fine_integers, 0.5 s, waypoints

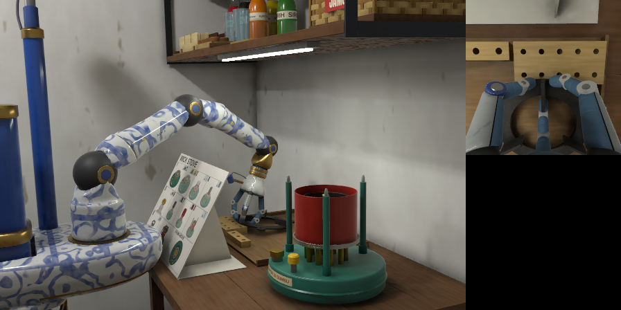R 543 174 44, -37 0 -93, 47 87 -19, 35, tips 0 -23 144, 21 8 144, -28 16 147. Base. Camera -107 -1376 500, 37 92 -14, 93 -38 -3
54333,17417,4401,-7198,-26770,1371,3545,0,-2276,14406,2071,762,14421,-2816,1592,14660,0,0,0

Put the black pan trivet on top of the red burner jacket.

54460,17418,7415,-7464,-27723,1045,2088,0,-1499,14091,719,597,13878,-894,461,13751,1,3,2
